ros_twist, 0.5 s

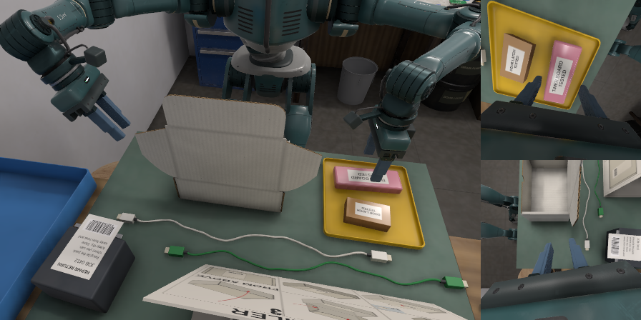R 583 -248 181, 0 49 -87, 98 19 10, 32. L 496 282 72, 1 0 -100, -100 -6 -1, 72. Base. Camera 994 70 585, -66 -12 -74, -17 99 -1

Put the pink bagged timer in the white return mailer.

right_twist: {linear: {x: 0.060, y: 0.011, z: 0.033}, angular: {x: 0.12, y: 0.09, z: -0.33}}
right_gripper: {position: 0.032}
left_twist: {linear: {x: 0.000, y: 0.000, z: 0.000}, angular: {x: 0.00, y: 0.00, z: 0.00}}
left_gripper: {position: 0.072}
cmd_vel: {linear: {x: 0.000, y: 0.000}, angular: {z: 0.000}}
